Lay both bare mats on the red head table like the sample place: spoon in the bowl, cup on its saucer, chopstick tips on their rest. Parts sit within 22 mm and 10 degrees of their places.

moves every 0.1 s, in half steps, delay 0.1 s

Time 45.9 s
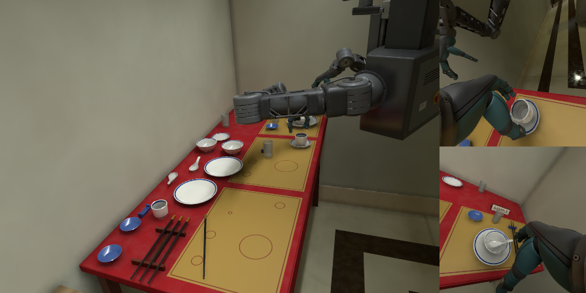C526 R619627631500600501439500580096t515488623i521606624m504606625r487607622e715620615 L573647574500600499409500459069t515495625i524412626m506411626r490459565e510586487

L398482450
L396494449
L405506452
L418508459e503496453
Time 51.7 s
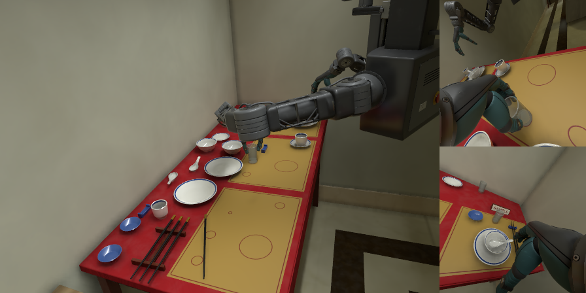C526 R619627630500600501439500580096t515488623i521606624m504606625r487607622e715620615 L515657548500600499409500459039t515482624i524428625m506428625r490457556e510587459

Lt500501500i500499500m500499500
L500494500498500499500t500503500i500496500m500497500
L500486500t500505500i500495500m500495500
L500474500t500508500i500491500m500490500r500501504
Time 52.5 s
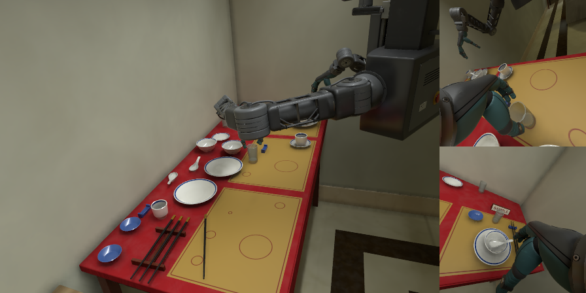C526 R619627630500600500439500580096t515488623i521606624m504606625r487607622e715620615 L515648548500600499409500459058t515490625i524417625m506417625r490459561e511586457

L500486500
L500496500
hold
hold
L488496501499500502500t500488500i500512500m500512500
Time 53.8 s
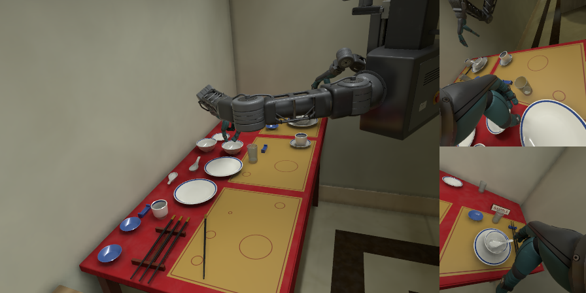C526 R619627630500600501439500580096t515488623i521606624m504606625r487607622e715620615 L489642549485599493410483460020t515471624i524436626m506437625r490460566e509582465

L434520502493500512500m500499501
L455516502496500509500r500500501
L471512502498500507500i500499500
L487506499
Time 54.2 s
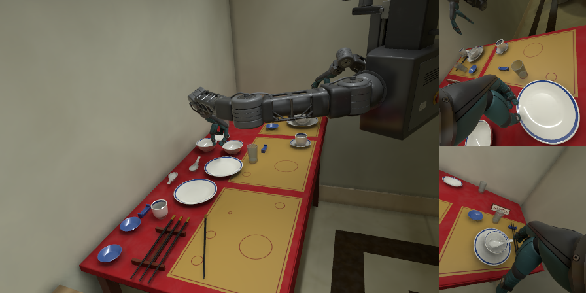C526 R619627631500600501439500580096t515488623i521606624m504606625r487607622e715620615 L477645549477597489412475460018t515469624i524437626m506437626r490460567e509583473

hold
hold
hold
B502498495
B507489482
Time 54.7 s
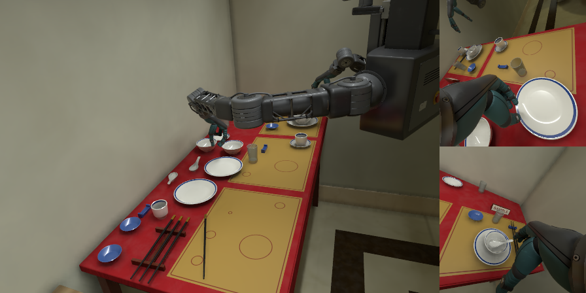C526 R619627630500600500439500580096t515488623i521606624m504606625r487607622e715620615 L475645549476596488412473461018t515469625i524437625m506436626r490460567e509583474

B513477463
B520467446
B525462435
B527461434
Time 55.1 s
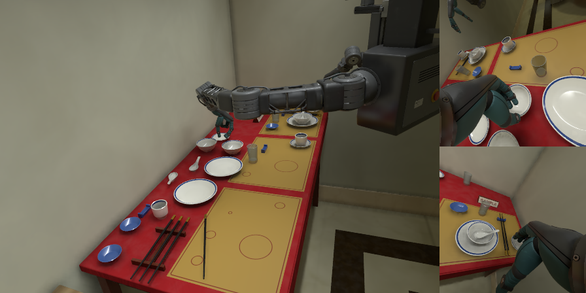C526 R637627643501600501449500586096t515488623i521606624m504606625r487607622e728620617 L486646577475596491408474470018t515469625i524437625m506436626r490460567e510583493

B526466440
B522475454
B513487473
hold
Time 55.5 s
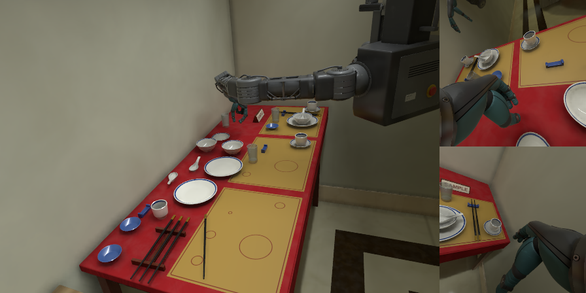C526 R663627659500600501462500593096t515488623i521606624m504606625r487607622e751620618 L504645617474596495405473485018t515469625i524437625m506436626r490460567e516583533

hold
hold
hold
hold
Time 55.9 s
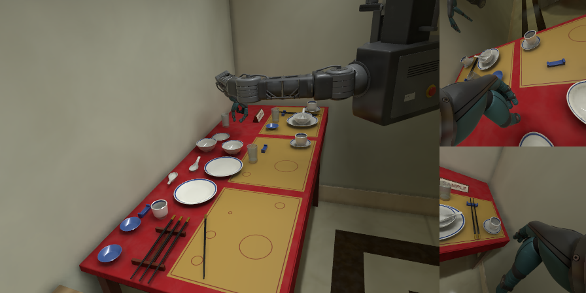C526 R663627658500600500463500593096t515488623i521606624m504606625r487607622e752620618 L503645617474596495405473485018t515469625i524437625m506436626r490460567e516583536

hold
hold
hold
hold
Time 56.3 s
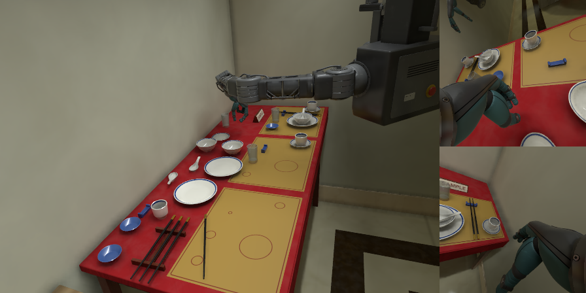C526 R663627658500600500463500593096t515488623i521606624m504606625r487607622e752620618 L504645617474596495405473485018t515469625i524437625m506436626r490460567e516583536

hold
L487508504499500502500
L471520508500500506500
L452536514498500509500
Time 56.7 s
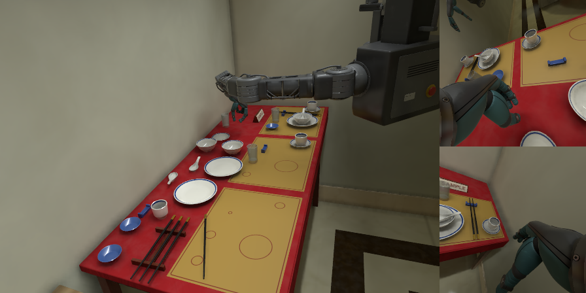C526 R664627658500600500463500593096t515488623i521606624m504606625r487607622e752620618 L502646618473596495405472485018t515469625i524437625m506436626r490460567e516583537

L440550517499500511500
L448562515499500511500
L465568510500500508500
L485568504
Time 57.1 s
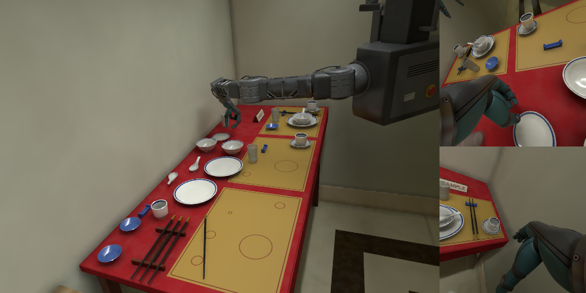C526 R663627658501600500463500593096t515488623i521606624m504606625r487607622e753620618 L492657621467594494407466486018t515469625i524437625m506436626r490460567e519587544

L494562500
L494542500
L492522500
L494508500
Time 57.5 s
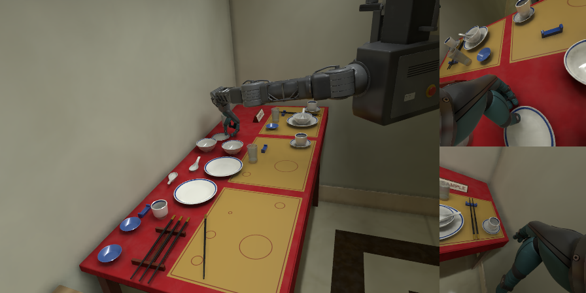C526 R664627658501600500463500593096t515488623i521606624m504606625r487607622e752620618 L490667621466594494407465486018t515469625i524437625m506436626r490460567e521592548

hold
hold
Lt500494500i500504500m500506500
L498504499i500504500
Li500504500m500506500
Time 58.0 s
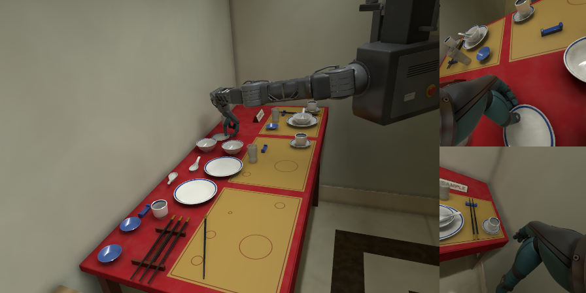C526 R664627658500600500463500593096t515488623i521606624m504606625r487607622e753620618 L489668621466594494407465486013t515467625i524439625m506439626r490460567e522593548

Lt500495499i500504500m500506499
L500502500t500495500i500504501m500506500
L500504500i500504500m500506500
Lt500495498i500502499m500503498r500500499
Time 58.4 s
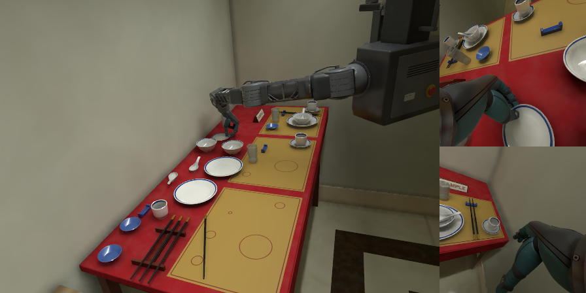C526 R664627658500600500463500593096t515488623i521606624m504606625r487607622e753620618 L489668621465594494407465486003t515463625i524444626m506446626r490460567e522593548

Lt502480491i498508496m499508494r500500497
L502496499500500506500t504468483i497514493m499514491
L504482499499500511500t505466481i496516492m498516490r500500497e490478486
L504462501497500520500t505468482i496516492m500517490r500500497
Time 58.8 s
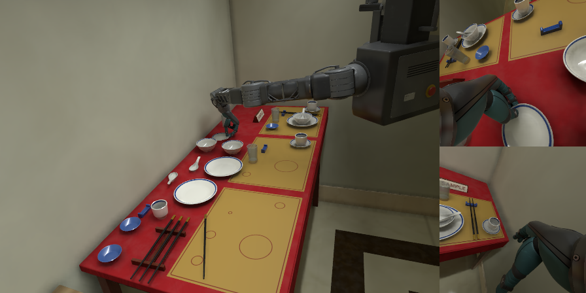C526 R663627658500600500463500593096t515488623i521606624m504606625r487607622e753620618 L489668621463593494408462486000t514459623i524446625m502447625r490460564e521593548

L504448501495498526500t505469483
L506440498496498528500i499518492m499515491r500500497
L510438493496494524500m498512494r500500497
L519436480498484513500
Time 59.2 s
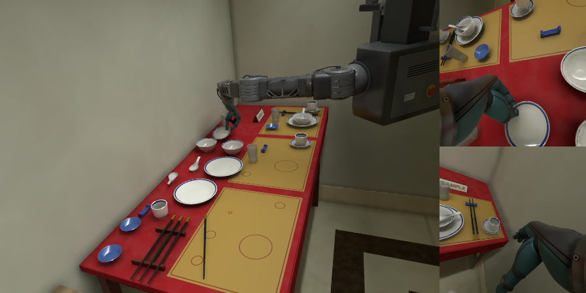C526 R664627658500600500463500593096t515488623i521606624m504606625r487607622e752620618 L490657620448585491416447486000t516459623i518445625m506450623r490459560e519586543

L532438466498472507500t502468482i502518491m499511494r500499497
L537452456499464502500
L543472452500462500500
L543490452499462498500t501468482i498516492r500499499e488492449
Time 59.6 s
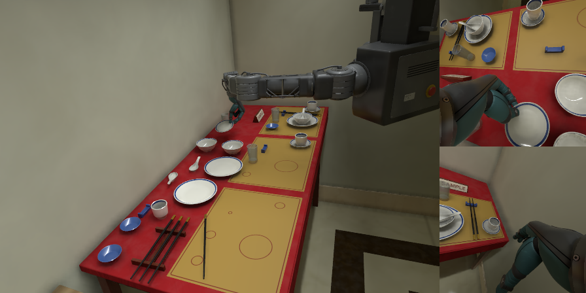C526 R663627658500600500463500593096t515488623i521606624m504606625r487607622e752620618 L496646613447582480423443471000t517459623i523446624m505450624r490459557e516581535

L543498454499462498500t500468482i497515493e491494453
L536504459500466500500e492496459
L531506464500472500500i495513494r500499499e494502464
L522504475500480500500e497502476
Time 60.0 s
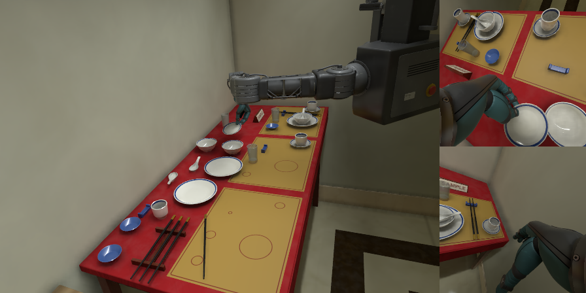C526 R664627658500600500463500593096t515488623i521606624m504606625r487607622e753619618 L504646604453583468432444453000t516459623i524447624m505449624r490458556e514580525

L515502485499488498500e498502486
L507500494499494498500e498500494
L501500498e499500498
Le500500500
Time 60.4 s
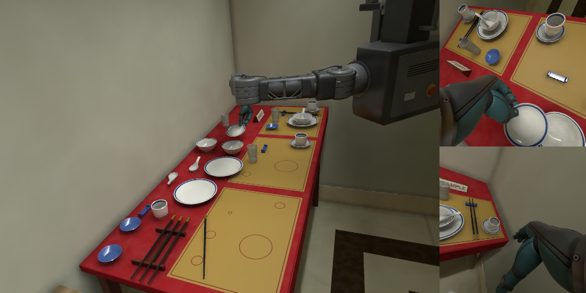C526 R664627658500600500463500593096t515488623i521606624m504606625r487607622e753619618 L507646601457583465435444448000t516459623i524446624m505449624r490457556e513580521

Li496515493
hold
B500500503
Lt501469483i500518492 B500500510
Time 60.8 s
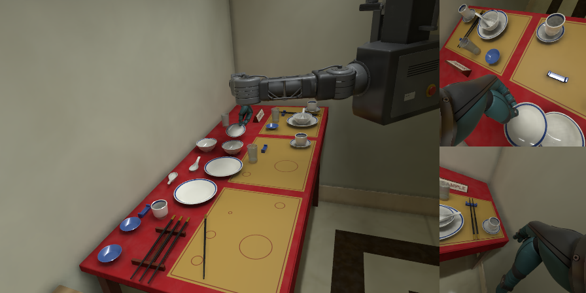C526 R664627658501600500463500593096t515488623i521606624m504606625r487607622e753619618 L507647601457583465435444448000t515459623i519445625m505450623r490457556e513580521

B500500522
Lt500469483i501519491m500510494 B500500535
Li503520490 B500500547
Lt499469483i501519491 B500500557
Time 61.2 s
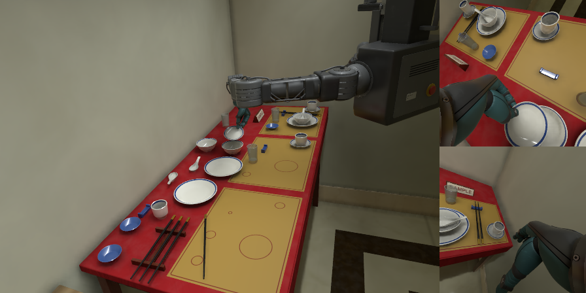C526 R657627659501600500458500591096t515488623i521606624m504606625r487607622e748619623 L504647593459583463438444445000t516459623i519445625m504450623r490457556e514580513

Li496513494m503513493 B500500566
Li498515493 B500500574
Li500517492 B500500580
B500500583
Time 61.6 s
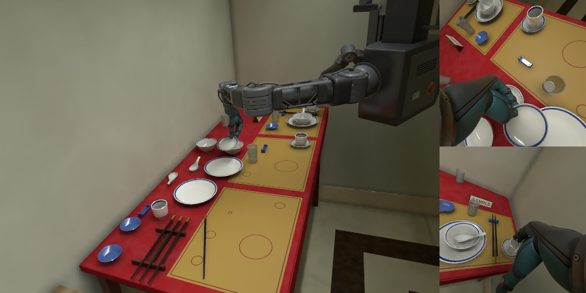C526 R634627657501600500443500582096t515488623i521606624m504606625r487607622e730619637 L494647565466583456449444435000t514459623i523446624m507448624r490457556e519580489

Li496513494m497513493 B500500585
L500500500498500501500i494507496m496515491 B500500585
B500500584
Lt502469483i495510495m499516490 B500500580
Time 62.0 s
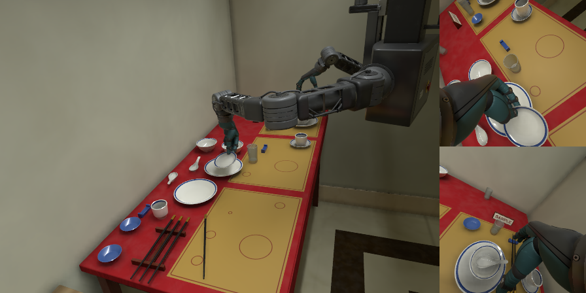C526 R604627648501600501425500566096t515488623i521606624m504606625r487607622e702619652 L490647527477583449465444425000t514459623i526449624m506446625r490457556e532580458

Li496512494m499516491 B500500574
B500500567
Li496514494 B500500558
B500500548
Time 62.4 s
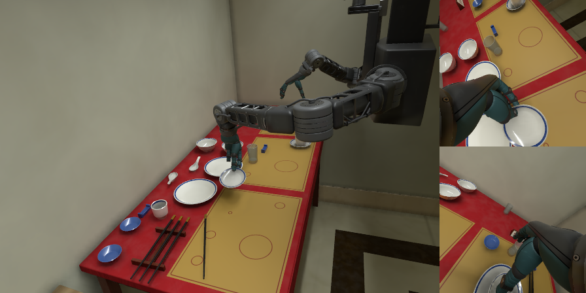C526 R578627633500600501412500547096t515488623i521606624m504606625r487607622e675619659 L495647489489583445484444419000t514458623i525447624m504447624r490457556e549580434

B500500536
B500500524
B500500512
hold
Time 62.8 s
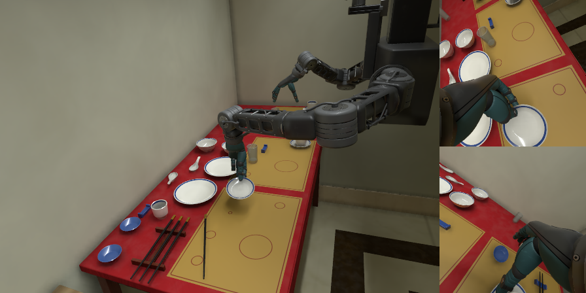C526 R569627625500600501408500539096t515488623i521606624m504606625r487607622e661619660 L499647474495583444491444418000t513458623i523447624m504447624r490457556e560580422

hold
L509498502500494500500i497515492 B500500500
L521496500500488500500
L537496500500478500500
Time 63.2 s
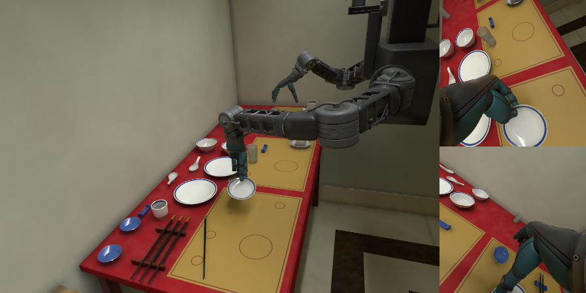C526 R569627625500600501408500539096t515488623i521606624m504606625r487607622e660619660 L500647474495583444492444418000t513458623i523447624m504447624r490457556e561580422

L550496500500472500500
L560496499500466500500
L562500499500464500500
L562514499500464500500
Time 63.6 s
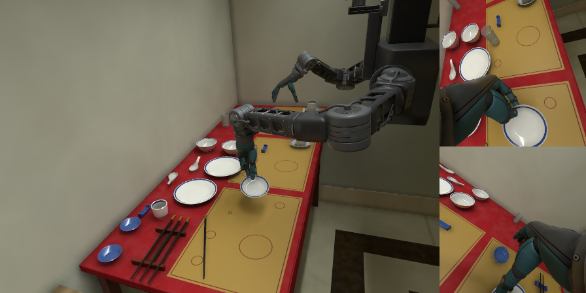C526 R569627625500600501408500539096t515488623i521606624m504606625r487607622e660619660 L511646474507583444510444418000t513458623i524448624m504447624r490457556e566580417

L558530500500466500500
L552544502500470500500
L544548500500474500500
L531540499500482500500
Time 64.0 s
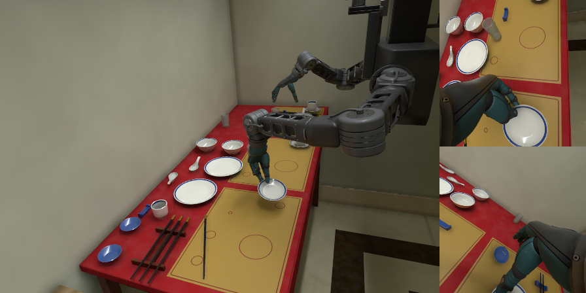C526 R569627625500600501408500539096t515488623i521606624m504606625r487607622e660619660 L523652474519583447528444422000t513458623i524448624m504447624r490457556e571581411

L518526499500490500500
L508512500500496500500t504469483m501516490
hold
hold
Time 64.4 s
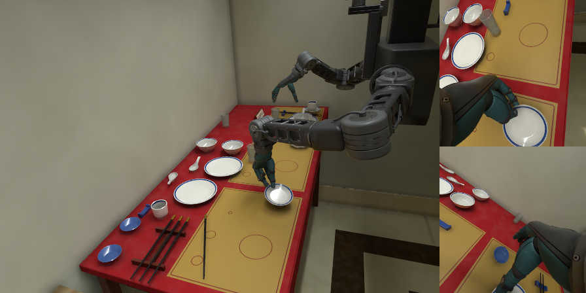C526 R569627625500600501408500539096t515488623i521606624m504606625r487607622e660619660 L526657474523583449534444424000t514459623i524448624m505447624r490457556e573583410

Li495515493m499515492
hold
L500504500502500501500
L500512500507500502500m498513493
